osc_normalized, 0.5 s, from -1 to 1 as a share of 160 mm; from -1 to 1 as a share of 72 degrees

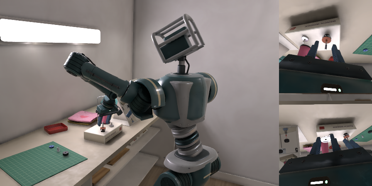R 366 44 133, 41 33 -85, -62 78 0, 31. L 397 208 105, 39 0 -92, -1 100 0, 44. Base. Camera -648 864 553, 73 -65 -21, -66 -75 3

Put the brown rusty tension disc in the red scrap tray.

[0.000, 0.000, 0.000, 0.000, 0.000, 0.000, 0.50, 0.001, 0.004, -0.108, 0.000, 0.000, 0.000, 0.20, 0.000, 0.000, 0.000]
